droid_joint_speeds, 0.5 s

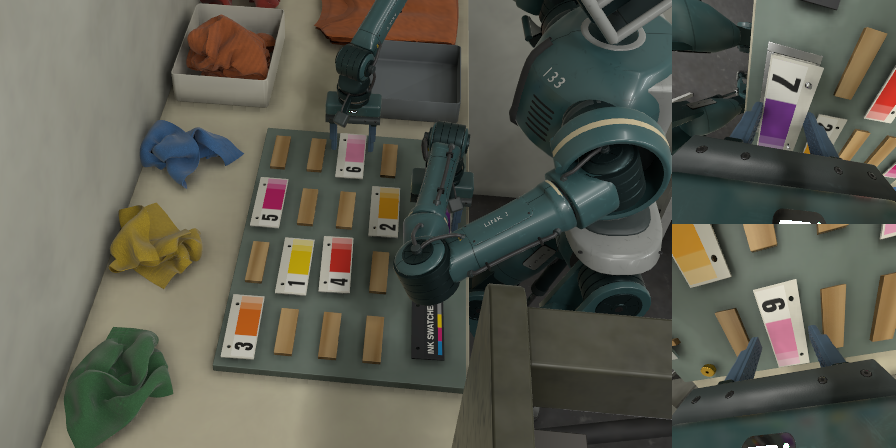R joints 93 43 -119 103 -93 63 -28, 438 -205 65, -1 0 -100, 100 -4 -1, 66. L joints 67 24 -93 126 66 -93 9, 273 41 88, 1 1 -100, 100 -6 1, 57. Torso joints 431. Base. Camera 439 1241 1334, 1 -69 -72, -100 -4 2

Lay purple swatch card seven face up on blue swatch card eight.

[0.00, 0.00, 0.00, 0.00, 0.00, 0.00, 0.00, 0.40, -0.01, 0.00, -0.02, -0.01, -0.02, 0.01, 0.00, 0.53, 0.000, 0.000, 0.000, 0.000]
